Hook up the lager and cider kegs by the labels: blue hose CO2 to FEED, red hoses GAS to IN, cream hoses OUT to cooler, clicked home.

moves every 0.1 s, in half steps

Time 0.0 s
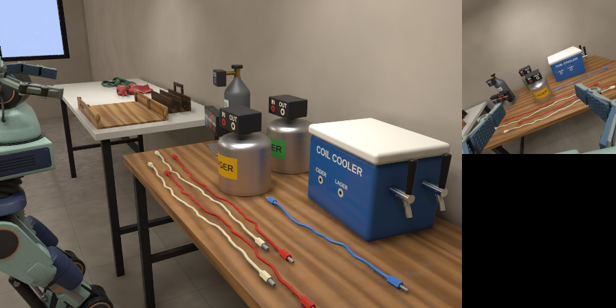C518 R399535490585524546543516411138e268506506

hold
Re494516495
Re486540488
Re483556483
Re483558483
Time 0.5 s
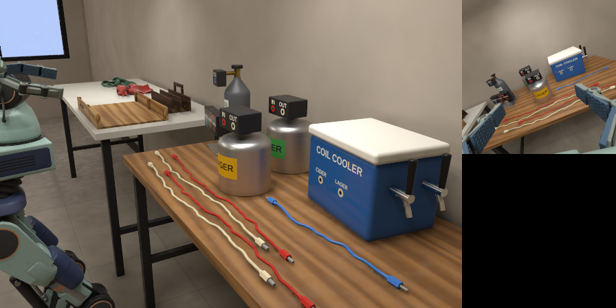C518 R399535490585524546544516411138e266513504

Re486558480
hold
hold
hold
B500499500
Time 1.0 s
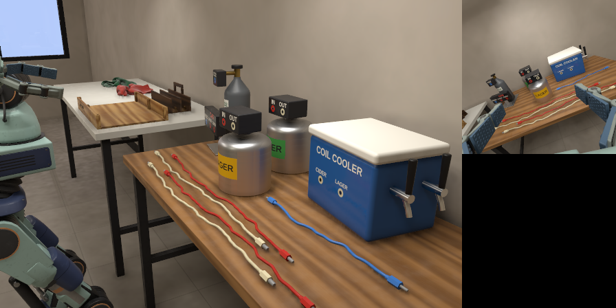C518 R399535490585524546543516411138e264520502

B502495500
B504488500
B507480500
B508474499
B510470499
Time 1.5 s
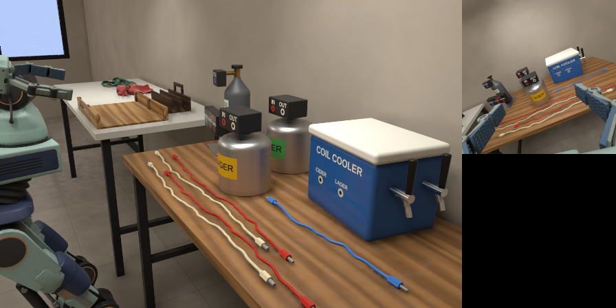C518 R408535484585524546543516411138e271520497

B511468500
B511467500
B510468499
B510470499
B509474500
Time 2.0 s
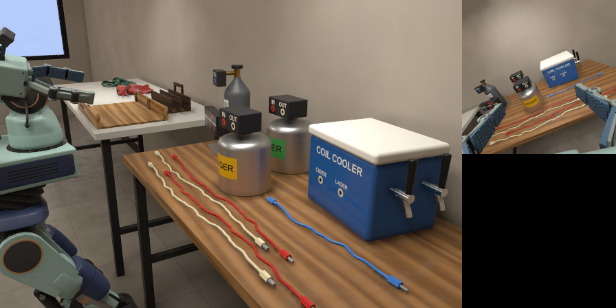C518 R422535474585524546543516411138e286520487

B507479500
B504487500
B502494500
hold
hold
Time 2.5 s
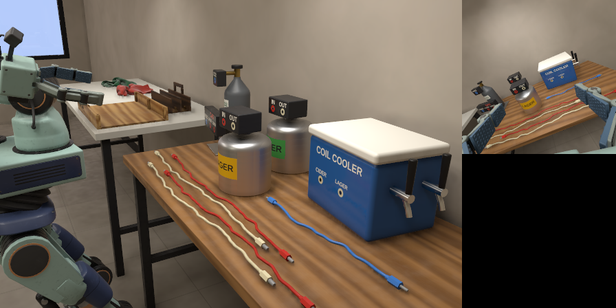C518 R427535471585524546543516411138e291520483

hold
hold
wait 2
R502500499498500501500
R503500498497498502500
R505500497495498503500
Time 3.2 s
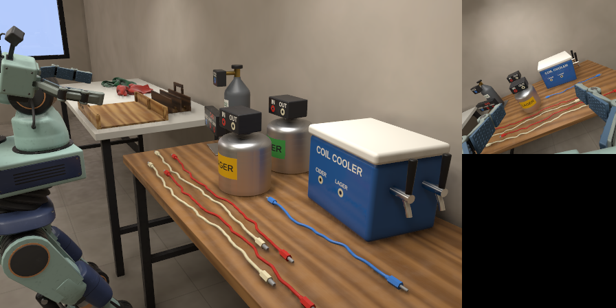C518 R427535471585526546544515411138e292519483

R505500494493498505500
R507500493492496506500e515470487
R510500493490494507500e520462483
R513500493487494507500e523460484
R514498492486494508500e526456484
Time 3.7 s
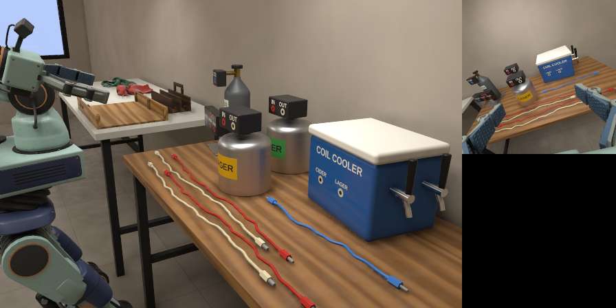C518 R430535469581535547547510412138e296511479

R519496492484492509500e532448482
R521496492483490510500e536444482
R524494493480490510500e542444483
R527492496480488510500e547440484
R533490501478486511500e554436486
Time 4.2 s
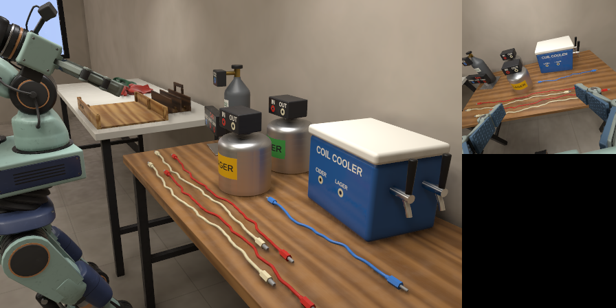C518 R435533467573549548554500416138e306496474

R537488503475484510500e561434489
R542486507473482510500e566434492
R545484512473480510500e571434496
R551482520470478509500e576434503
R557480528468476510500e583434510
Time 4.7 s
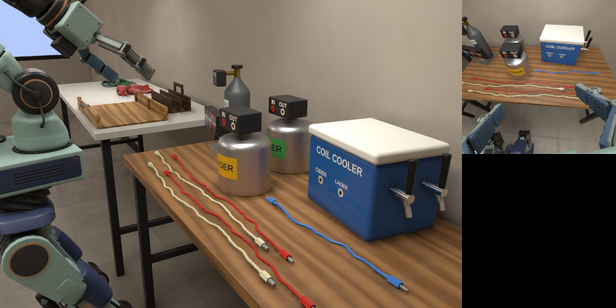C518 R449529471557570544571485432138e325477473

R561480537467474509500e589438518
R563482546469470508500e589442525
R565482557469468508500e592446533
R568484572467466506500e595448543
R566486583467466506500
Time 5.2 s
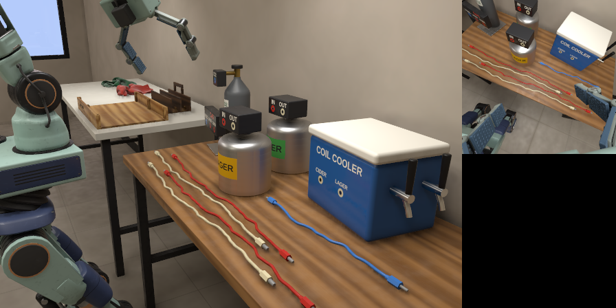C518 R467524487539586534589475463138e351461481

R565490591466464504500
R561494592469466505500e584470570
R555494584472470505500e582476584
R549496561476478507500e576484586
R546502531481486508500e576494579
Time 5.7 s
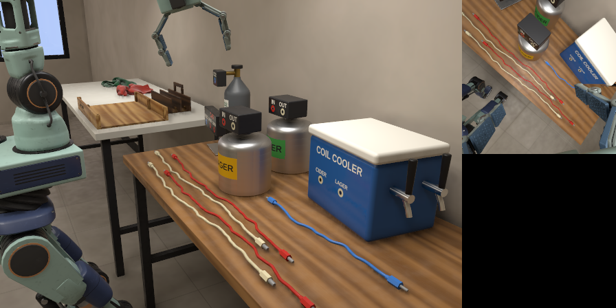C518 R481522508525595518597476495138e374454501

R548512512488490511500e584502573
R550526504493492515500e592510560
R550538501496492515500e599518545
R554550500499492516500e601526531
R562560507500490514500e603534520
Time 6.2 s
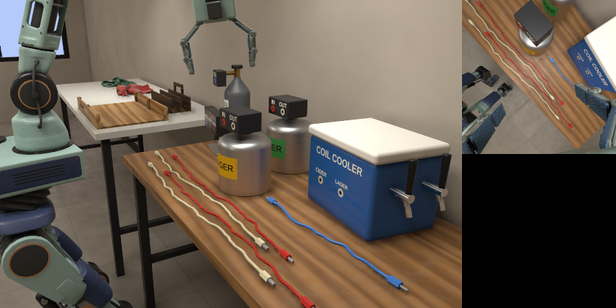C518 R494531509511598514599489503138e401457516

R568566513501488512500e601540511
R569572517501486509500e596546507
R567576521503484508500e591550504
R563582524506484505500e586556497
R558586520509486506500e580558492
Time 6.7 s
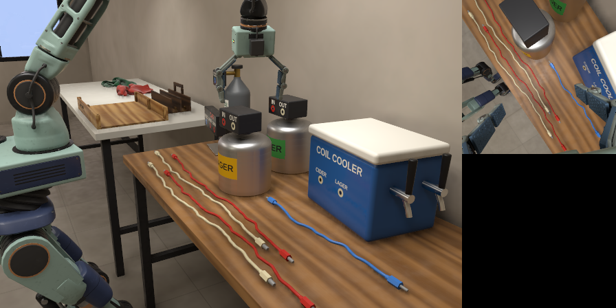C518 R514553514497598518598500519138e428471518

R552588517509488506500e574560487
R547588518511488505500e568562481
R540586515512490503500
R534584513514492502500
R530580511514492502500
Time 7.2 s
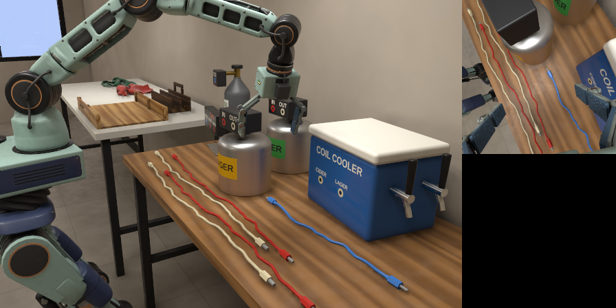C518 R525577518488595529596503529138e447489513

R525574511517494503500
R520572508517494503500e536560467
R516566506516496501500e528554467
R513560505514498500500e525550470
R513556505514498500500
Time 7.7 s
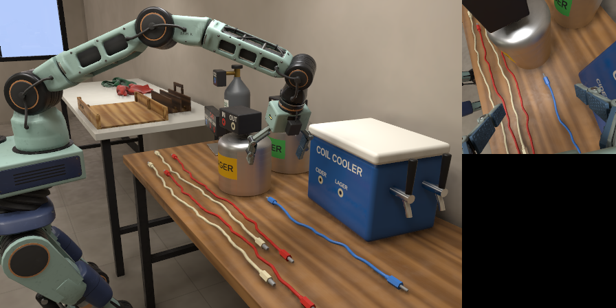C518 R530595520484590542594501533138e457506505

R510548503513498501500
R507544503513500501500
R507538503512500499500
R507532500509500499500
R504526499507500500500
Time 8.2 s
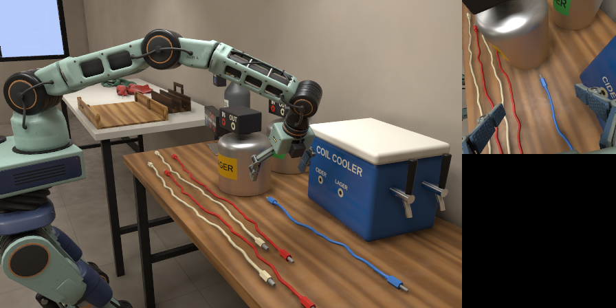C518 R532606521484585551594498534138e461518500

R503520500507502500500
R503514500
R502508499502500499500
R500504500
R500502500
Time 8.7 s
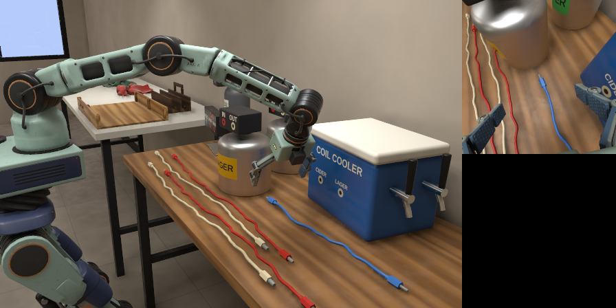C518 R532608521484583553594496534138e461522498

hold
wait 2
R500508507501500502460
R499518516501500502460
R498526521502500499460
R499528523502498499460
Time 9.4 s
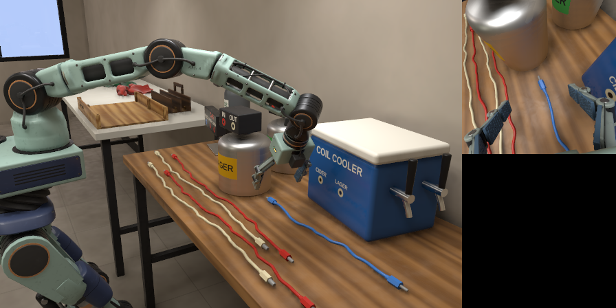C518 R532612524484583554594496534112e462523499

R501526522500498500460
R501528522501500502460
R499528523501500502460
R499530523500498500461
R499528523502498499500
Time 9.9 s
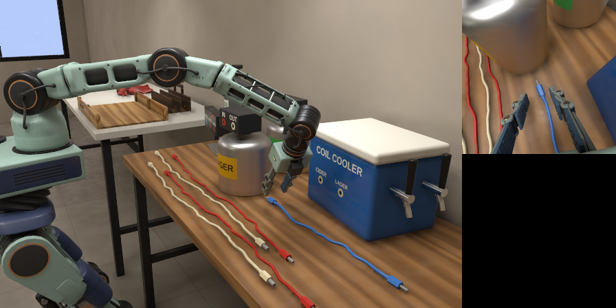C518 R532619530482582554594497535040e463529502

R498528518
R499528516
R499528516
R499528513
R499522508
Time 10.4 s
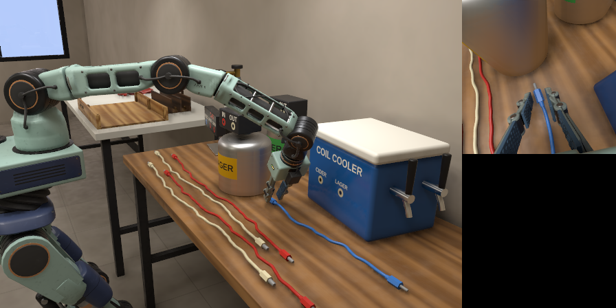C518 R532627534482582555594496535030e464533504

R498514504
hold
hold
R500500500500500500470
hold
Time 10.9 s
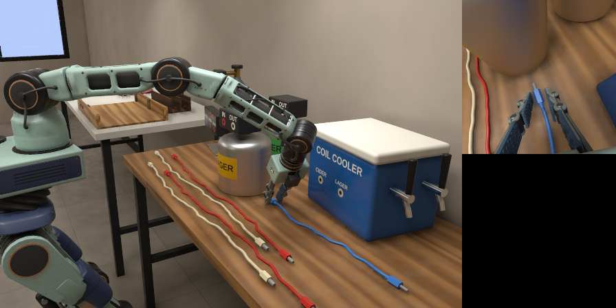C518 R531629535483582555594496535027e464534504

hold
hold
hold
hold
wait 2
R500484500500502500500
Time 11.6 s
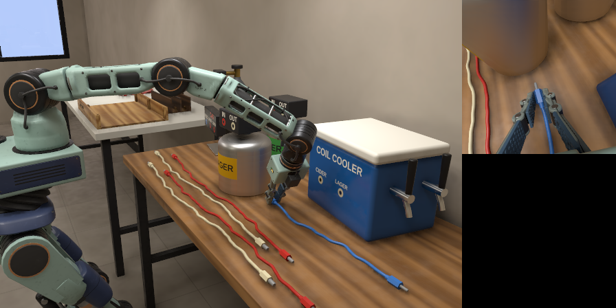C518 R531629535483582555594496535017e464534504

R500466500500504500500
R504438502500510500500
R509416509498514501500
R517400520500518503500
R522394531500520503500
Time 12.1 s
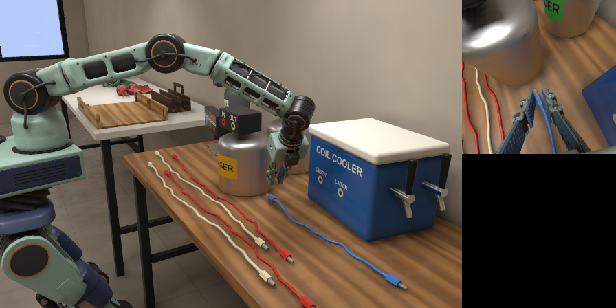C518 R533614536487582556596497527019e461519505

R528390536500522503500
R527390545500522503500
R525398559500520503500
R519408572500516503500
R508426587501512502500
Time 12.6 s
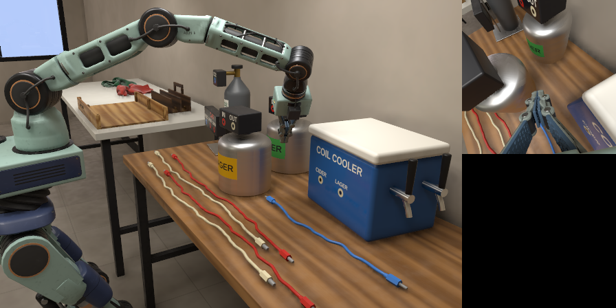C518 R540583551496582557600500507000e457506512

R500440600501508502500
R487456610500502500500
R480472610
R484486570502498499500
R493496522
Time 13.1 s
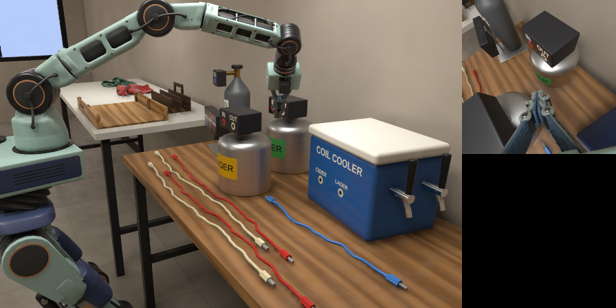C518 R536572577497582557600500504000e453500524

hold
hold
hold
R503500488500500500514
R506500471500500500515
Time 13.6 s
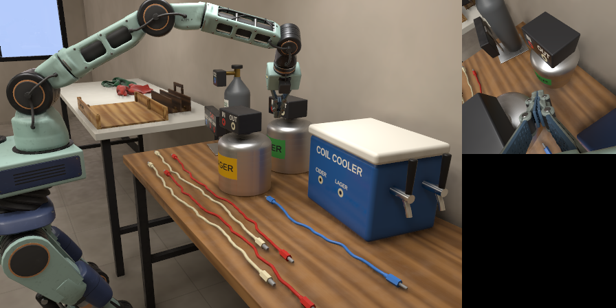C518 R537572576497582557600500504000e453500524

R509500447
R512504427497500500518
R513514407497498500500
R508528401497494500509
R502546403497488502500
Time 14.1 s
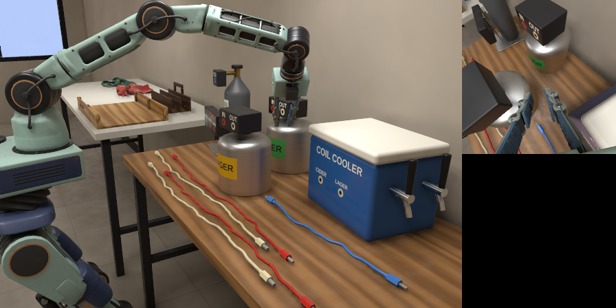C518 R540575555497583556600500506030e455503515

R493560414496484501500
R487578420497480500500
R483582428497476500500
R485588437498474501500
R486592446498472501500
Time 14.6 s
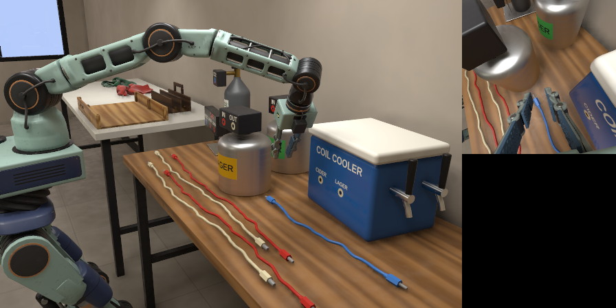C518 R537595534486584552597500525030e461517505

R491588460501472502500
R493580473503476500500
R495560489503484500500
R494536499500492500500
R497516502
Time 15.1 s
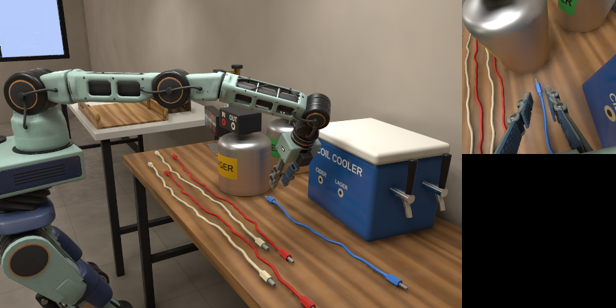C518 R535613528477583550590500543030e465541502

hold
hold
hold
hold
R497510507
